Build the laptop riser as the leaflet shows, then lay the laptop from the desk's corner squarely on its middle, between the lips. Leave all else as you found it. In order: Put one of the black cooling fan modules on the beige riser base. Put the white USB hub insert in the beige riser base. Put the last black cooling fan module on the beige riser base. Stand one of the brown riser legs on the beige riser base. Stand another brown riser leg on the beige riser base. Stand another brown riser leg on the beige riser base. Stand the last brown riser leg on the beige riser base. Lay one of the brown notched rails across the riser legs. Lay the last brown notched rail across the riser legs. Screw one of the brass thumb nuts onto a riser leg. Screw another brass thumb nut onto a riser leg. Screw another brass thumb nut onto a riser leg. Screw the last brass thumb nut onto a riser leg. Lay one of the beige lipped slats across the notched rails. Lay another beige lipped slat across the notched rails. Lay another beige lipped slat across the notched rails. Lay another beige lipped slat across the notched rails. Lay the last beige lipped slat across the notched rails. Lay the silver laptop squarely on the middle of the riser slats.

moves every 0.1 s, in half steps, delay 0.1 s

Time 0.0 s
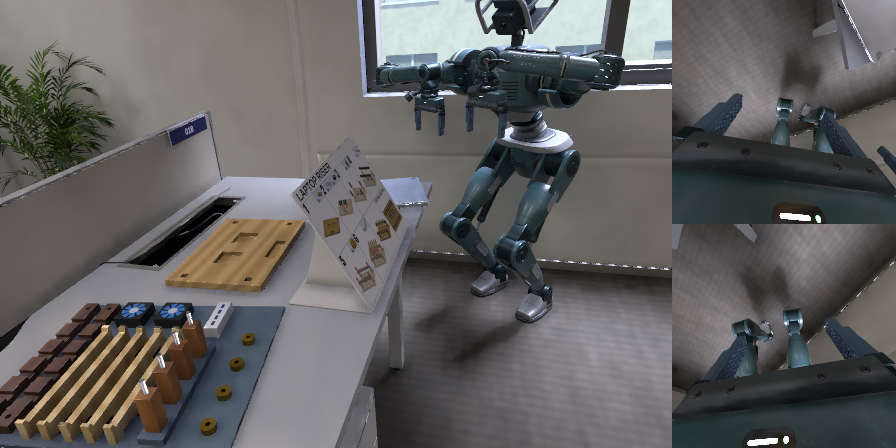C526 R580624695499600500445499584110e548581761 L608608610500600500445500583110e676563582

hold
R500496500 L500496500
R500482500e500482500 L500482500e500482500
R500466500e500466500 L500466500e500464500
R500454500e500456500 L500454500e500456500
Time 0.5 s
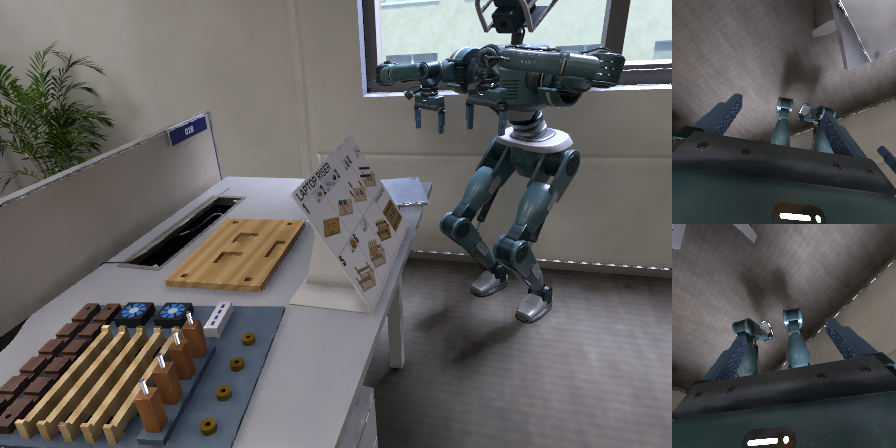C526 R580620695499600500445499584110e548577761 L608603610500600500445500583110e676559582

R500450500e500454500 L500450500e500456500
R500450500e499454498 L500450500e500454500
R500454500e500454500 L500452500e500454500
R500456500e500456500 L500456500e500456500
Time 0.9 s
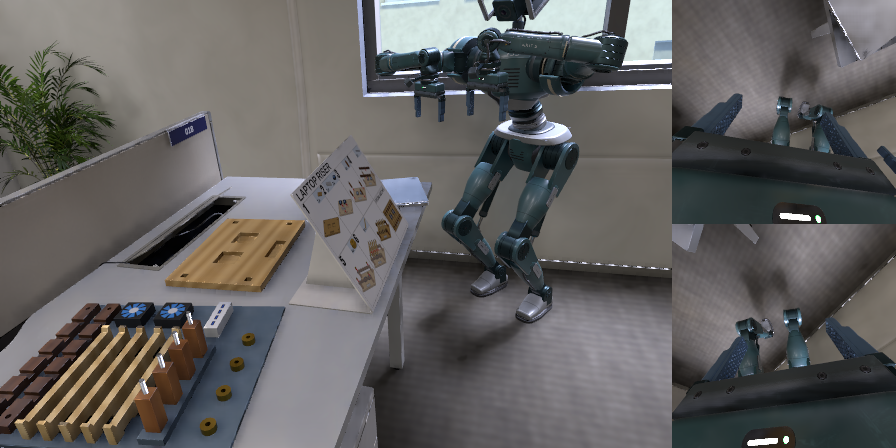C526 R580609695499600500445499584110e548567761 L608592610500600500445500583110e676549582

R500460500e500458500 L500460500e500458500
R500470500e500464500 L500470500e502462499
R500484500e500478500 L500484500e502476499
hold
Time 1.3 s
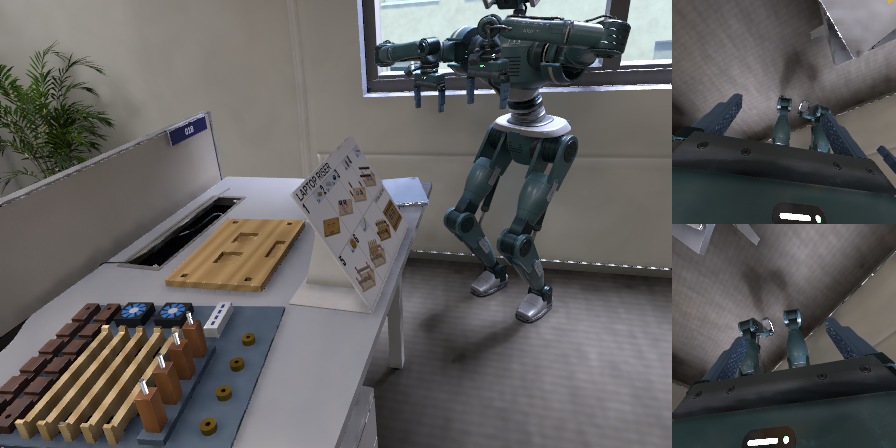C526 R580603695499600500445499584110e548559761 L608586610500600500445500584110e676541582

hold
R500500500 L500500500
hold
L500498500
L500488500
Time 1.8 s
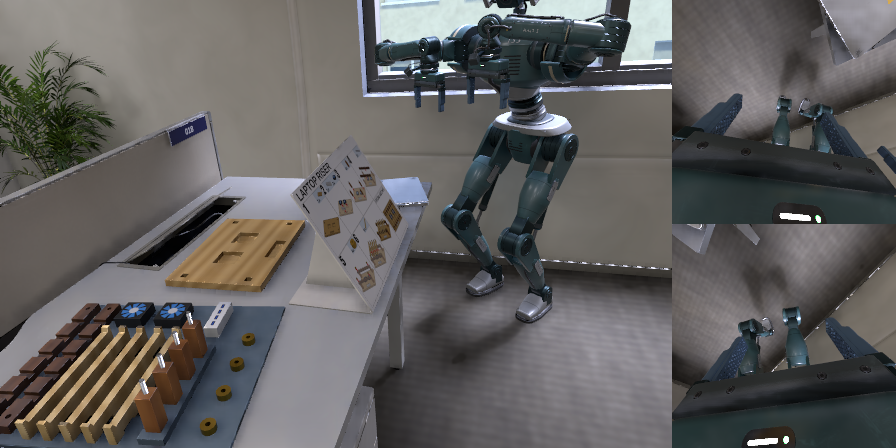C526 R580603695499600500445499584110e548559761 L608586610500600500445500583110e677541582

L500474500
L500470500
L500472500
L500482500
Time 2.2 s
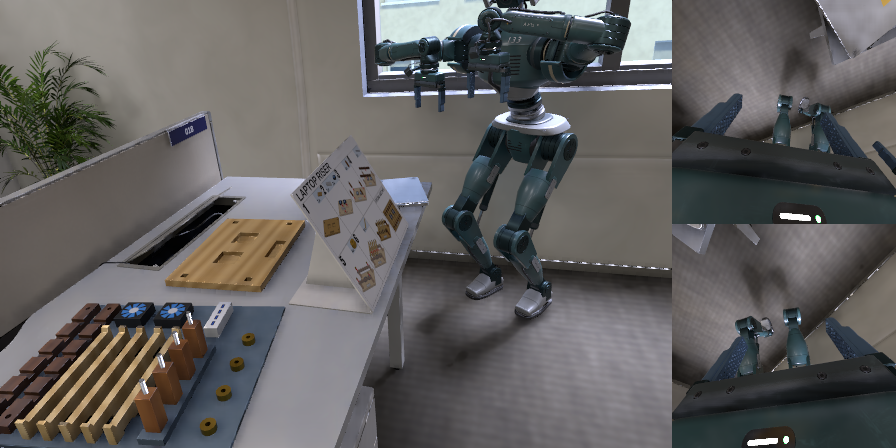C526 R580603695499600500445499584110e548559761 L608580610500600500445500583110e676539583

L500492500
hold
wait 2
B500501499
B501503497
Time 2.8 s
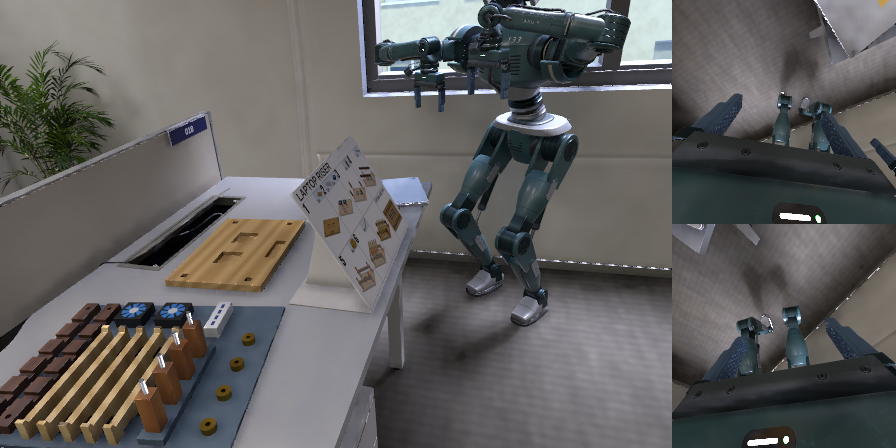C526 R580603695499600500445499584110e548559761 L608579610500600500445500584110e676539583

B502505495
B503508493
B504510490
B505512488
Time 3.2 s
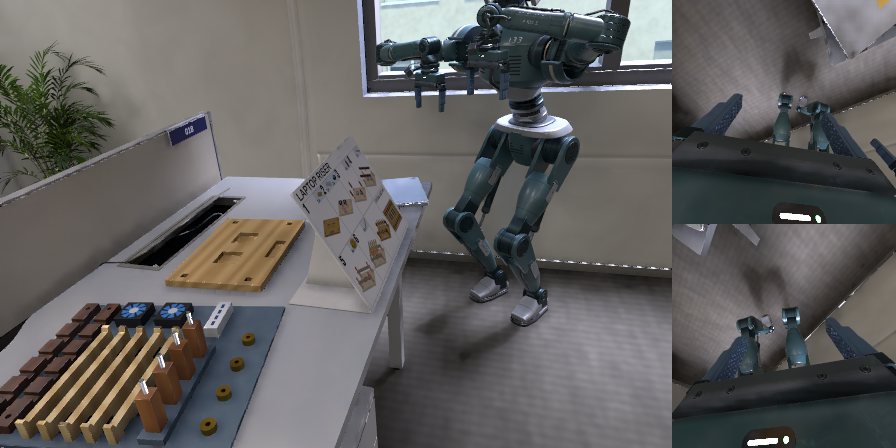C526 R580603694499600500447499585110e550559760 L606579608500600500447500585110e674539579

B506515486
B507517483
B508519481
B509521480
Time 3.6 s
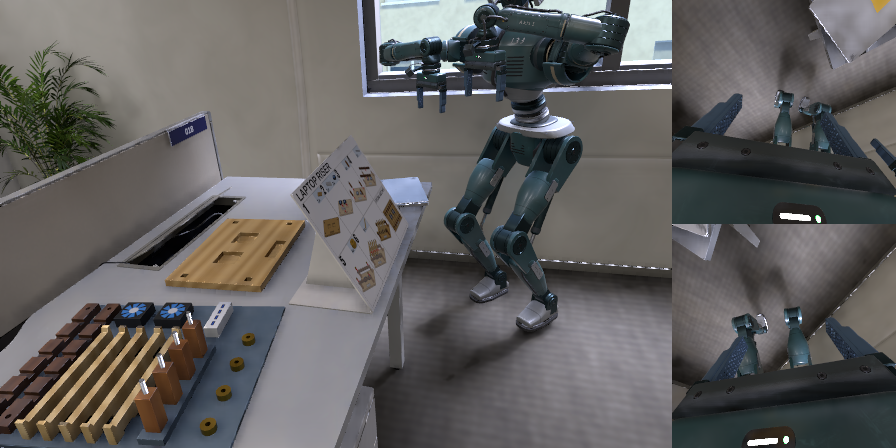C526 R581603691499600500451499587110e553559759 L603579604500600500451500587110e670539574

B510523478
B510524475
B511526473
B512528472
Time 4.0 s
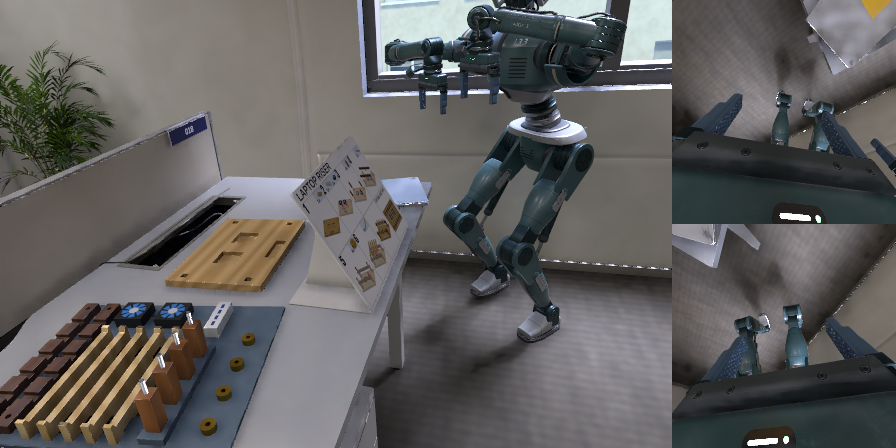C526 R581603685499600500458499591110e560559755 L596579597500600500458500591110e660539560

B513530471
B513531469
B514533468
B514534467
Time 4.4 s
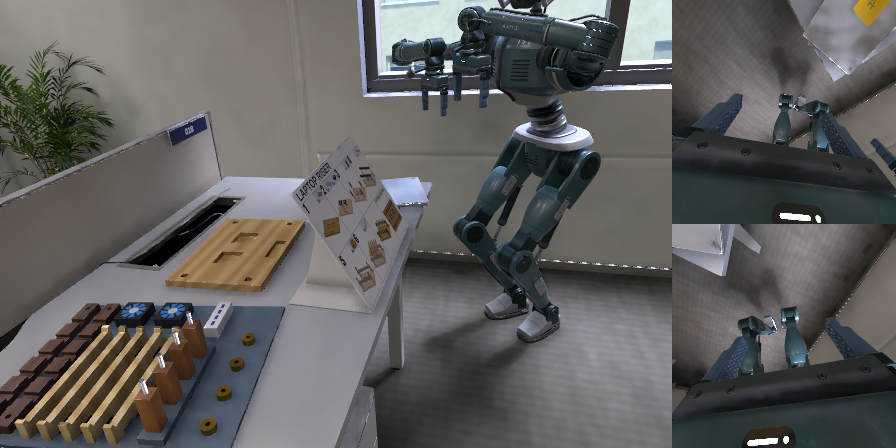C526 R582603679499600500467499594110e567559751 L588579589500600500467500594110e648539547

B515535465
B515536464
B516537464
B516537463
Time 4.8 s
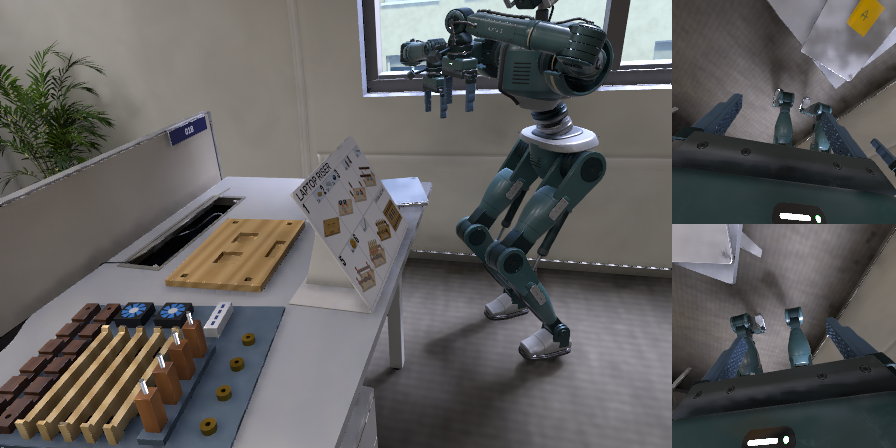C526 R581603671499600500477499597110e574559744 L578579581500600500477500597110e633539533

B517538462
B517538461
B517539461
B517539461
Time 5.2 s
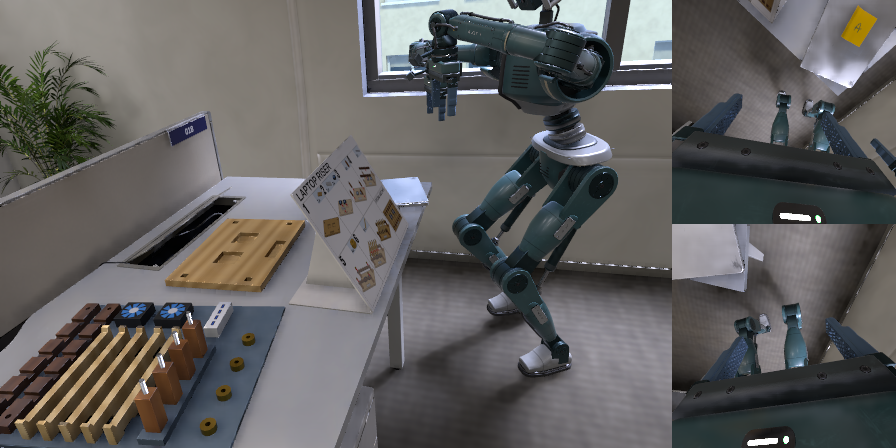C526 R580603663500600501489499599110e582559737 L566579574500600500489500599110e615539520

B517539462
B517539462
B517539461
B516538462
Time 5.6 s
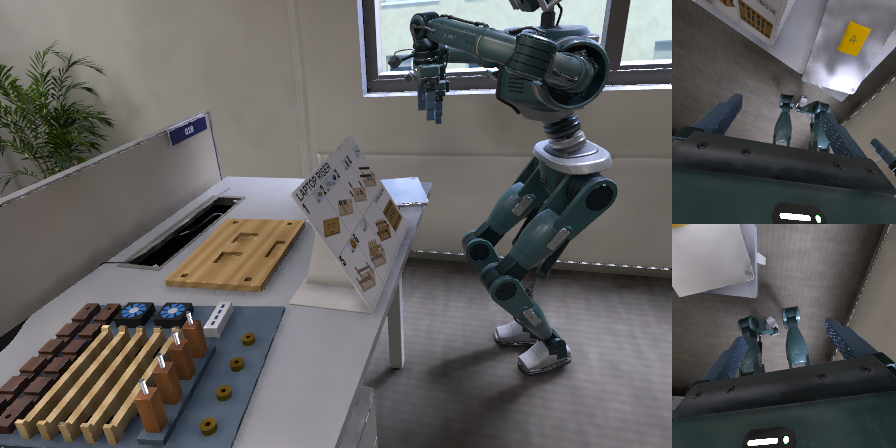C526 R578603656500600501499499600110e586559730 L555579569500600500499500600110e600539511

B516537463
B516537463
B516537463
B515536465
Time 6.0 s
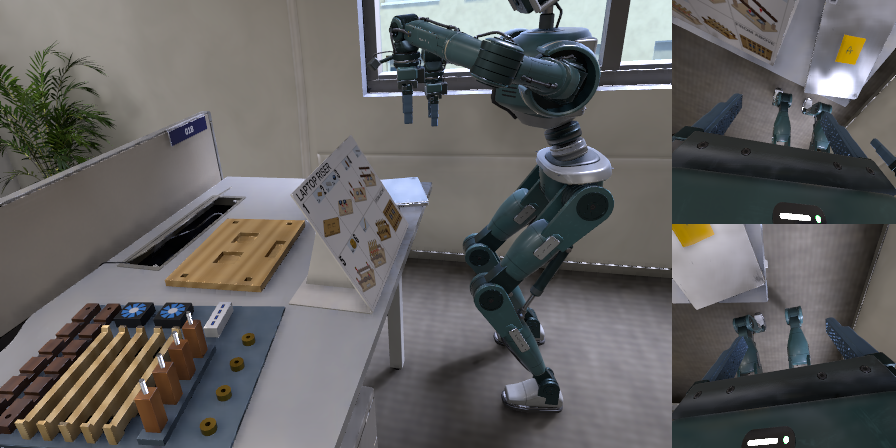C526 R575603649500600501511499599110e592559721 L542579565500600500511500599110e580539502

B515534466
B514533467
B513532468
B513530470
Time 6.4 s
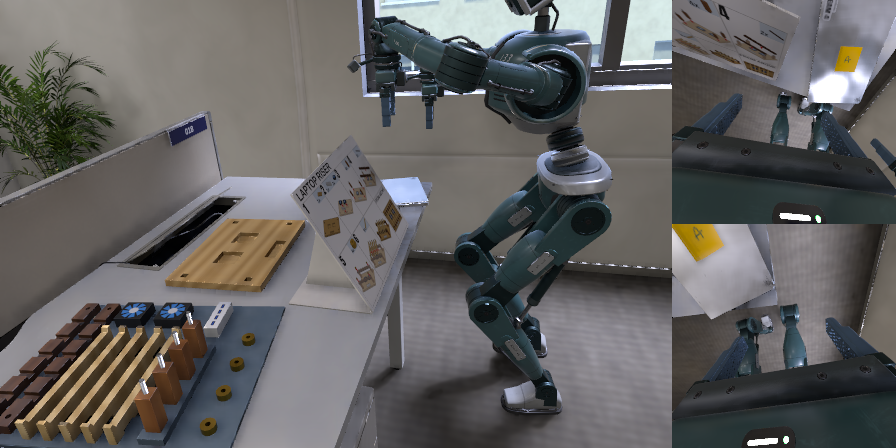C526 R571603643500600501521499598110e596559713 L529579563500600500521500598110e560539496

B513528472
B512527473
B510526475
B509524477
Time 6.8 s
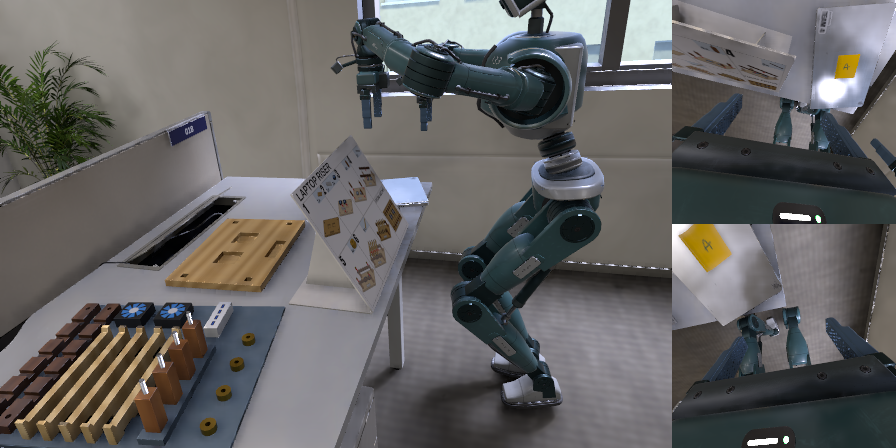C526 R567603637500600501531499595110e599559704 L518579562500600500530500595110e540539492

B509522479
B508519480
B507517482
B507516485
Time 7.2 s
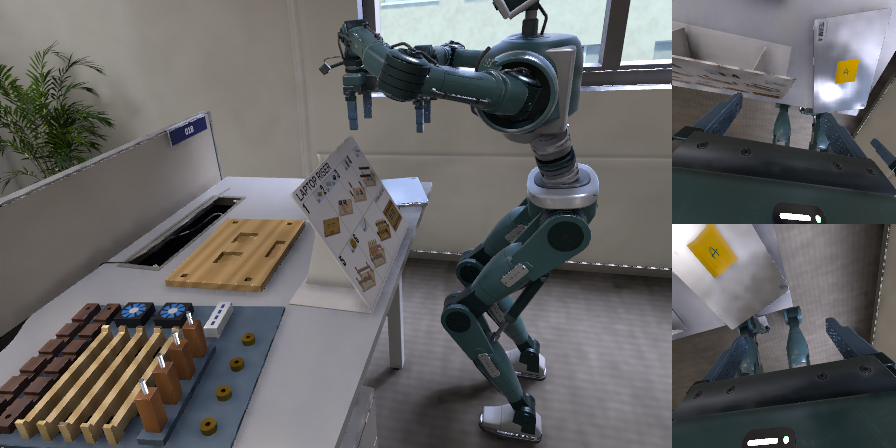C526 R565603634500600501536499593110e600559700 L512579562500600500536500593110e531539491

B506514487
B504511489
B503508491
B503506494
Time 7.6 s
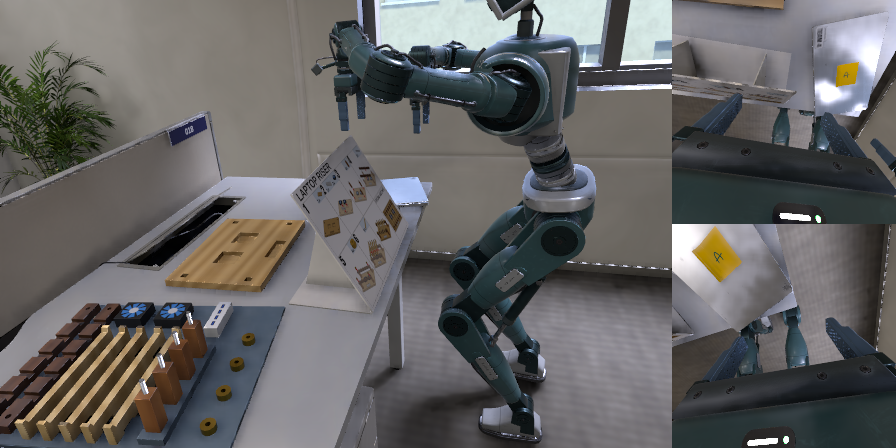C526 R563603632500600501539499592110e601559696 L507579562500600500539500592110e523539490

B502504496
hold
B499502498
B496505495
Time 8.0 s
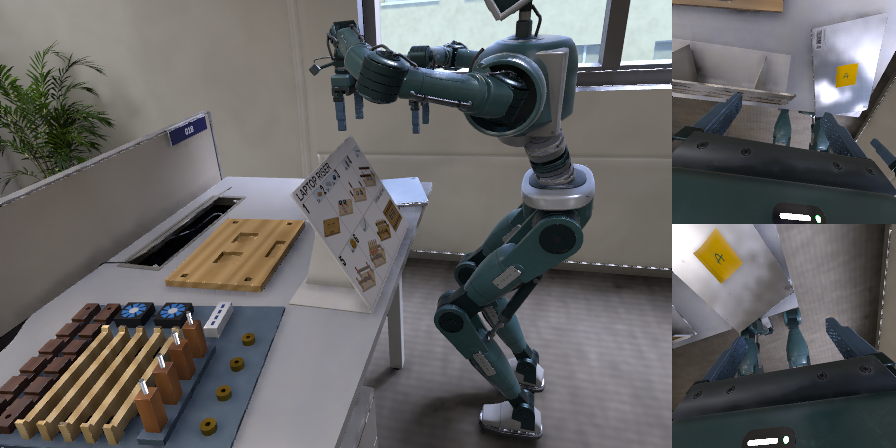C526 R563603632500600501540499592110e601559695 L506579562500600500540500592110e521539490

B493510490
B491514486
B488518482
B486522478
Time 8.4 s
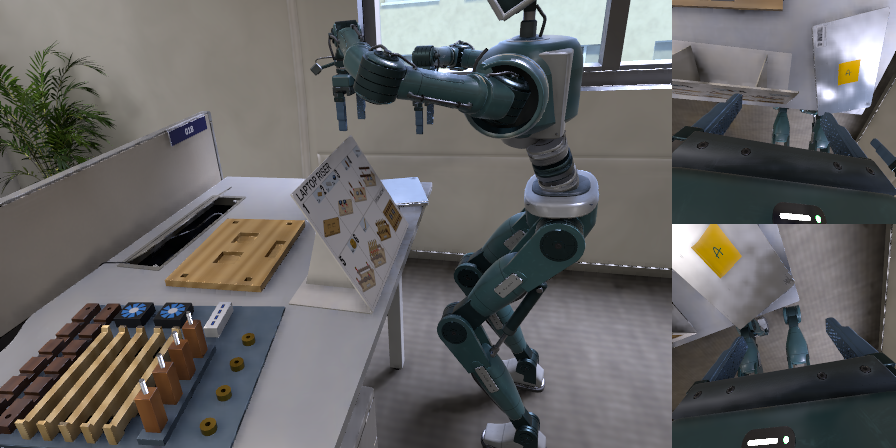C526 R566603628500600501543499590110e605559691 L507579561500600500543500590110e520539489

B484525474
B482528471
B480531468
B479533466
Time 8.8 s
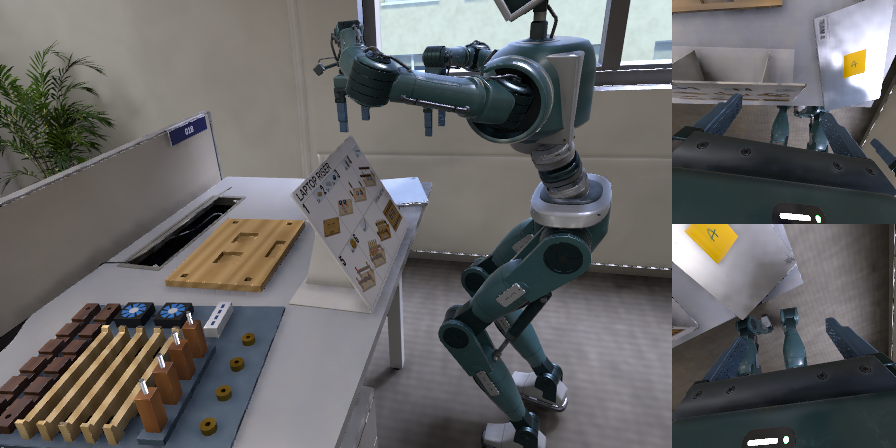C526 R574603618500600501552499586110e620559675 L509579556500600500552500586110e514539483

B478535464
B477536463
B476538461
B476538461
